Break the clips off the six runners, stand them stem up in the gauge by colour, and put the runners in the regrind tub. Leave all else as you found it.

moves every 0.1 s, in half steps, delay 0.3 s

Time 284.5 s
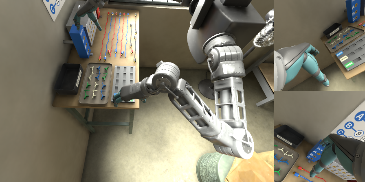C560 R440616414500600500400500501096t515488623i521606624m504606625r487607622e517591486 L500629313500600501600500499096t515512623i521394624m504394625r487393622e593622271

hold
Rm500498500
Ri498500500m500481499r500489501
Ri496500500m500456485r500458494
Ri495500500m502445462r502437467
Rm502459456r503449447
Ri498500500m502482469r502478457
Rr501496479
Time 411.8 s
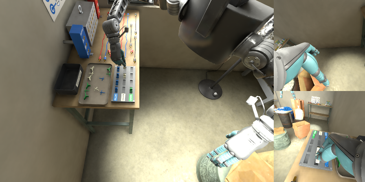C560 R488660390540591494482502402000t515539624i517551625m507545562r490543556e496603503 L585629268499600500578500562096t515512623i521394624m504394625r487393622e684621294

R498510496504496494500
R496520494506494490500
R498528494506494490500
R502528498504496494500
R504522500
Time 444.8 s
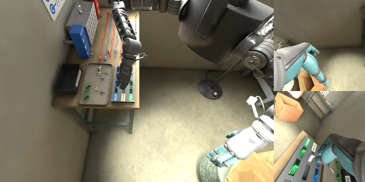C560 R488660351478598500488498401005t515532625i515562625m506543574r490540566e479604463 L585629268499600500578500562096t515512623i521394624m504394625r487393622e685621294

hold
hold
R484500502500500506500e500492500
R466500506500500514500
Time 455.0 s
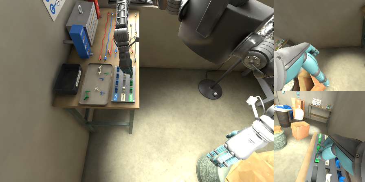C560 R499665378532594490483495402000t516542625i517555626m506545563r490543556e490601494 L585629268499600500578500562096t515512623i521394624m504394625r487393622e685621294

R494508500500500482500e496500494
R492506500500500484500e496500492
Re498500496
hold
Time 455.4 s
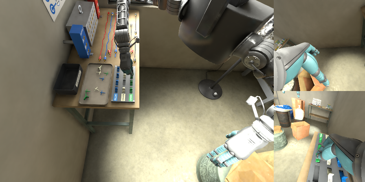C560 R500667378536593490483496402000t515542625i516555626m506545563r490543556e489602494 L585629268499600500578500562096t515512623i521394624m504394625r487393622e685621294

hold
Rt501508497i501492497
Rt500503499i500497499
Rt500499500i500501500
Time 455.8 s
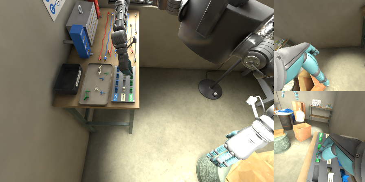C560 R500667378540591490483497402000t516542625i516555626m506545563r490543556e489602493 L585629268499600500578500562096t515512623i521394624m504394625r487393622e684621294

Rt500497500i500503500
Rt501495500i500505500
Rt500490499i499508499m500498504r500498504
Rt500492500i499505500m500499504r500497506
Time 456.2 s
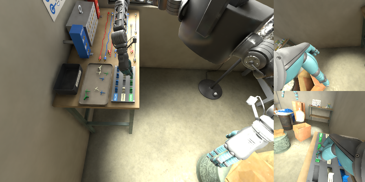C560 R500667378540591490483497402000t515541625i516556626m506545563r490543556e489602493 L585629268499600500578500562096t515512623i521394624m504394625r487393622e684621294

Rt499495500i499502500m500500506r500498507
R500498500t500499500m500500503r500499506
R500484500m500498505r500500504
R496466500m500499504r500500503
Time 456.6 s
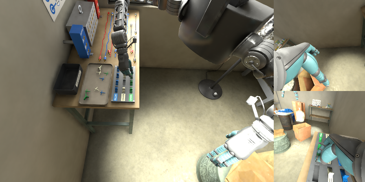C560 R500667378540591490483497402005t515533624i516562626m506544566r490541559e489602493 L585629268499600500578500562096t515512623i521394624m504394625r487393622e684621294

R474460506502500504500m500500505
R450466513504500508500m500500502
R424478521504502512500m500501502
R408492525504504514500
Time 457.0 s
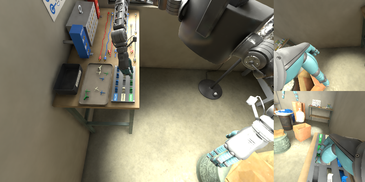C560 R499663378540591490483497402005t515532624i515562626m506543572r490541566e490600494 L585629268499600500578500562096t515512623i521394624m504394625r487393622e684621294

R402498525506504516500
R402500525506502516500
R402498525506502516500e496490496
R400500525506502516500
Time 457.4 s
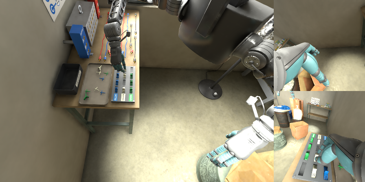C560 R485659382533594492481498402006t515532624i515562626m506544574r490541566e491599496 L585629268499600500578500562096t515512623i521394624m504394625r487393622e684621294

R400500525506502516500
R404504525506504516500
R418508521506504514500
R438518515504502512500
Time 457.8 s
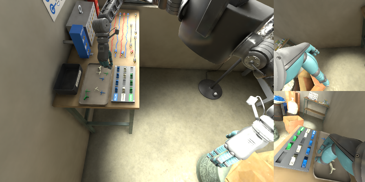C560 R465659387522597495480500402006t515532624i515562626m506544574r490541566e490598495 L585629268499600500578500562096t515512623i521394624m504394625r487393622e685621294

R464526510
R486528504
R500518500
R502508500
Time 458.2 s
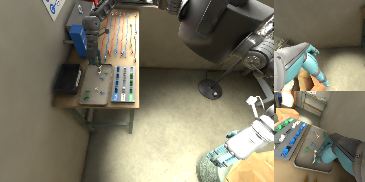C560 R447661391513599498478501402006t515532624i515562626m506544574r490541566e489599492 L585629268499600500578500562096t515512623i521394624m504394625r487393622e685621294

hold
R500502500
hold
hold
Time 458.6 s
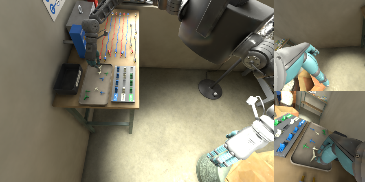C560 R446665392512599498478501402006t515532624i515562626m506544574r490541566e488600492 L585629268499600500578500562096t515512623i521394624m504394625r487393622e685621294

hold
R500512502
R500524502502500500500
R502530500
R502524498
R500514500500502502500
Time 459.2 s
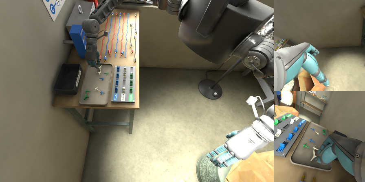C560 R446666392512599498478501402006t515532624i515562626m506544574r490541566e488600492 L585629268499600500578500562096t515512623i521394624m504394625r487393622e685621294

hold
hold
hold
Rt500504500i501494499
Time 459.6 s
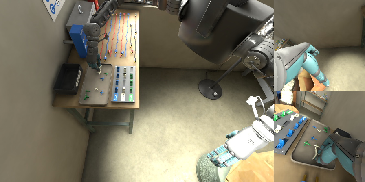C560 R446670392512599499478502403005t515532624i515561626m506544574r490541566e488601491 L585629268499600500578500562096t515512623i521394624m504394625r487393622e685621294

Ri501494500
Rt500504500i501494500
Rt500504500i501495500
Rt500504500i501494499
hold
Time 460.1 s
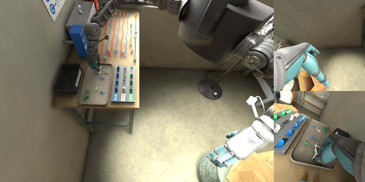C560 R446670392511599499477502403001t515535624i516558625m506544574r490541566e488601491 L585629268499600500578500562096t515512623i521394624m504394625r487393622e685621294

Rt500501500i500498500
Rt500504499i500496499m500500499r500500499
Rt501508497i501492497m500500497r500500497
Rt501509497i502491496
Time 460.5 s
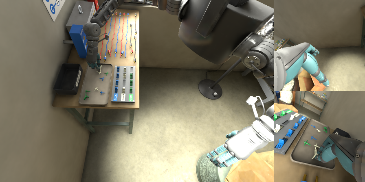C560 R446670392511599499477502403000t515538624i517553626m506544574r490541566e488601491 L585629268499600500578500562096t515512623i521394624m504394625r487393622e685621294

Rt501510497i502490497m500500497r500500497
Rm500500497r500500497
Rm500500497
R502496500502500506500m500500497r500500497
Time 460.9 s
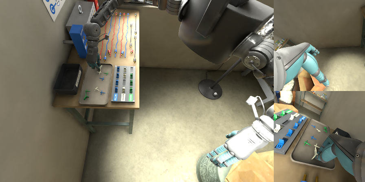C560 R446671392511599499477502403000t515539624i517552625m506544572r490541563e488601491 L585629268499600500578500562096t515512623i521394624m504394625r487393622e685621294

R504492500502500512500
R506488498502500520500m500500497r500501497
R508488498502500524500
R508490498502500530500m500500497r500501498
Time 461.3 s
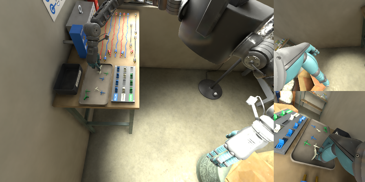C560 R446670392510599500477502403000t515539624i518551626m506544568r490541560e488601491 L585629268499600500578500562096t515512623i521394624m504394625r487393622e685621294

R510496498504500534500
R510498496504500538500m500501498r500501498e506490512
R512498496504500538500e508494512
R510496496504500538500
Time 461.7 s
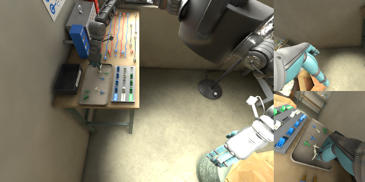C560 R446668392493600501477500403000t515538624i518551626m506544565r490542557e490600495 L585629268499600500578500562096t515512623i521394624m504394625r487393622e685621294

R510500498506500538500
R508500496506500538500
R508502496504500538500
R508500496504500538500
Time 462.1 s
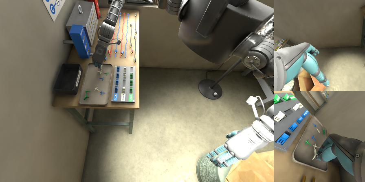C560 R448667391467594504478496403000t515539624i518551626m506545563r490543556e491599497 L585629268499600500578500562096t515512623i521394624m504394625r487393622e685621294

R510500496504500538500
R508500496506500538500
R508502496504500538500
R508502496504500536500
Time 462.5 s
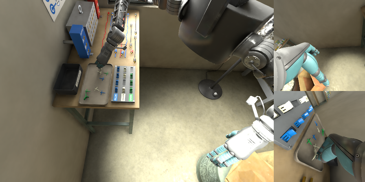C560 R448667391444582507479493402000t515539624i518551626m506545563r490543555e492601497 L585629268499600500578500562096t515512623i521394624m504394625r487393622e685621294

R506502496504500532500
R504504498504500526500
R502510498502500518500
R502512500
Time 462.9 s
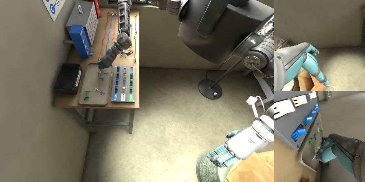C560 R449666390424565509481491402000t515538624i518551626m506545563r490543555e490604495 L585629268499600500578500562096t515512623i521394624m504394625r487393622e685621294

R502512500
R504510500t502510497i500492497m500500499
R506512500
R508512502
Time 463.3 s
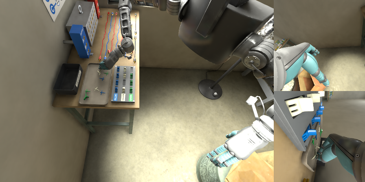C560 R450667390416554509482489402000t515538624i518551626m506545563r490543555e489607492 L585629268499600500578500562096t515512623i521394624m504394625r487393622e685621294

R510510504
R510508504t505510496i501493497
R508506504
R504488502
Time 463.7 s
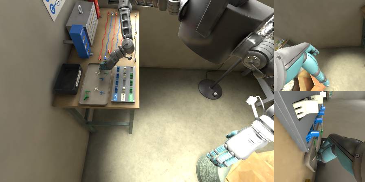C560 R450668390416553509482489402000t514538624i517551625m506545562r490543555e489608492 L585629268499600500578500562096t515512623i521394624m504394625r487393622e685621294

R504470500e500482506
R516454490500498498500
R534452476500494494500t504512497i501496499
R558466461500492490500
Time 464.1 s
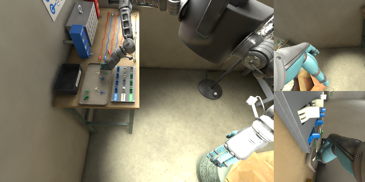C560 R452668390416554509482490402000t515537624i517549625m506545562r490543555e490608493 L585629268499600500578500562096t515512623i521394624m504394625r487393622e685621294

R577482449500490488500
R585492443500488488500i501493497
R585494443498488488500e477508446
R585496445498488488500e477506440
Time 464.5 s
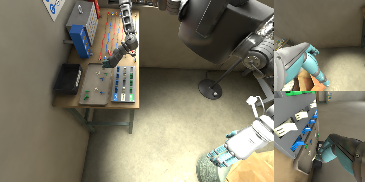C560 R459660386418557507485490402000t515538624i517551625m506545562r490543555e489605492 L585629268499600500578500562096t515512623i521394624m504394625r487393622e684621294

R583494447500488488500e479508438
R575496451500488488500e483506440
R565496459500490490500
R540504473498494494500
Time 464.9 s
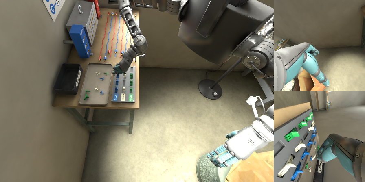C560 R476659374423564499493490401000t516540624i517552626m506545562r490543555e484606481 L585629268499600500578500562096t515512623i521394624m504394625r487393622e685621294

R520512486
R506512496500498498500
R502506498
R500502500
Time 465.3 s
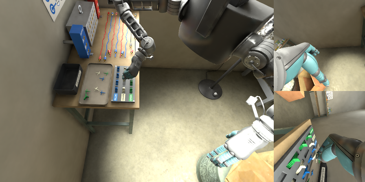C560 R489658365428569494499490400000t516540624i517552626m506545562r490543555e481608470 L585629268499600500578500562096t515512623i521394624m504394625r487393622e685621294

hold
hold
R500506500500500506500
R502510500500500514500
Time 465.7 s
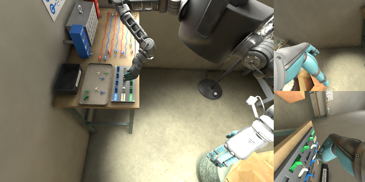C560 R490660364428569494499490400000t516540624i517552626m506545562r490543555e481609469 L585629268499600500578500562096t515512623i521394624m504394625r487393622e685621294

R504512498500500520500
R504512498498498524500
R502514500498498524500
R500516500500500522500
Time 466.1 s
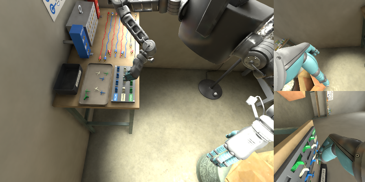C560 R490661364424565494500490400000t516540624i517552626m506545562r490543555e481610468 L585629268499600500578500562096t515512623i521394624m504394625r487393622e685621294

R498518500500500516500
R496522500500500510500
R496518500e500504494
R496512500500500502500
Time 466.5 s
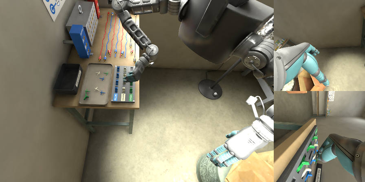C560 R490663364415552493502490401000t516540624i517552626m506545562r490543555e481614465 L585629268499600500578500562096t515512623i521394624m504394625r487393622e685621294

R494506500
R494504500500500502500
R498508500500500510500
R504510500500500518500
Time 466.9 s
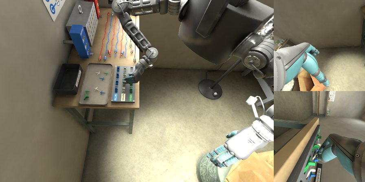C560 R489667364413549492503490401000t516540624i517552626m506545562r490543555e481616463 L585629268499600500578500562096t515512623i521394624m504394625r487393622e685621294

R504508500500500516500
hold
hold
hold
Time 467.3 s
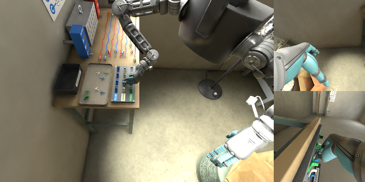C560 R489668364410542492504490401000t515540624i517552626m506545562r490543555e482617462 L585629268499600500578500562096t515512623i521394624m504394625r487393622e685621294

Rt502504499i501495499
Rt500499500i500499500
Rt500498500i500502500
Rt500496500i499504500
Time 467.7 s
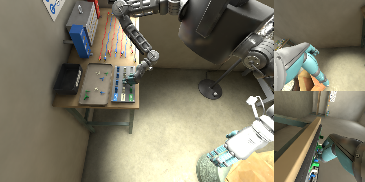C560 R489668364409540492504490401000t515540624i517553626m506545562r490543555e482618461 L585629268499600500578500562096t515512623i521394624m504394625r487393622e685621294

Rt500493500i498512500m500499503r500499503
Rt501492500i498515500m500499506r500499505
Rt500496500i498511499m500500507r500499506
R500500500i500501499m500499506r500499506
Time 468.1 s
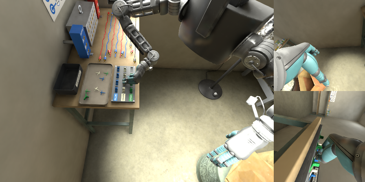C560 R489668364409540492504490401000t515536624i517553626m506545562r490543556e482618461 L585629268499600500578500562096t515512623i521394624m504394625r487393622e685621294

Rt500501500m500501504r500499505
Rt500501500m500500502r500499504
R500490500i500498500m500500502
R500474500
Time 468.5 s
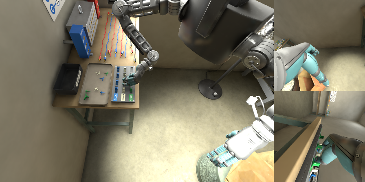C560 R489668364409540492504490401008t515531624i515565626m506544570r490541563e482618461 L585629268499600500578500562096t515512623i521394624m504394625r487393622e684621294

R488462494500502498500m500500502
R466460482500504494500e492468502
R440468467500504490500
R419480457500506488500
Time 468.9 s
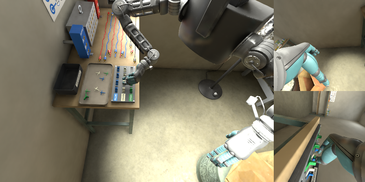C560 R488664364409541493503490401006t515532624i515562626m507544573r490540566e481616462 L585629268499600500578500562096t515512623i521394624m504394625r487393622e684621294

R409494453500508486500
R407496451500510486500e494482480
R407496449500508486500e494480474
R407496449500508486500e494482472
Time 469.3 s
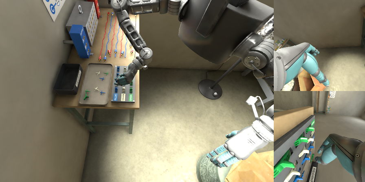C560 R474660356412548497498490401006t515532624i515562626m507544574r490540566e480611461 L585629268499600500578500562096t515512623i521394624m504394625r487393622e685621294

R407498451498508484500e496486468
R409498453498508484500
R415500455498508486500
R428510461500506490500
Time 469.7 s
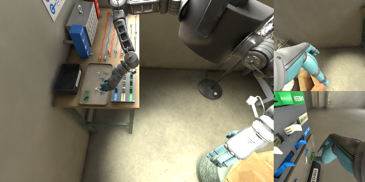C560 R457660347417556502492491401006t515532624i515562626m507544574r490540566e479608457 L585629268499600500578500562096t515512623i521394624m504394625r487393622e685621294

R450518473500504492500
R478526490
R496524498
R502516502
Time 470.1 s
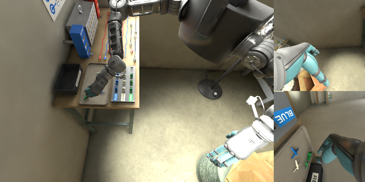C560 R441661339422563506485491401006t515532624i515562626m507544574r490540566e479607448 L585629268499600500578500562096t515512623i521394624m504394625r487393622e685621294

hold
R498502500
hold
hold
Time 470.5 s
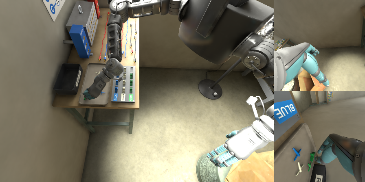C560 R439665338423564506485491402006t515532624i515562626m507544574r490540566e480609446 L585629268499600500578500562096t515512623i521394624m504394625r487393622e685621294

hold
R502512500
R502524502
R502530502e502508496
R500524500
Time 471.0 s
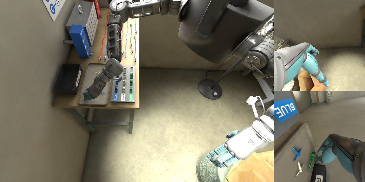C560 R439665338423564506485491402006t515532624i515562626m507544574r490540566e480610446 L585629268499600500578500562096t515512623i521394624m504394625r487393622e685621294

R500514500
hold
hold
R500502500
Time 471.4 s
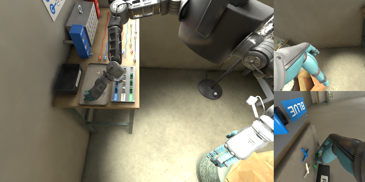C560 R439670338423564506485491402006t515532624i515562626m507544574r490540566e480611446 L585629268499600500578500562096t515512623i521394624m504394625r487393622e685621294

Rt500505500i500495500
hold
Ri501494500
Rt501505500i501494500
Ri501494500
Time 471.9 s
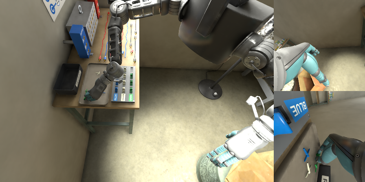C560 R439671339423564506485491402001t514535624i516558626m507544574r490540566e480612445 L585629268499600500578500562096t515512623i521394624m504394625r487393622e685621294

Rt501504500
Rt500501500
Rt501505498i501493498r500500499
Rt501509497i501491497m500500497r500500497
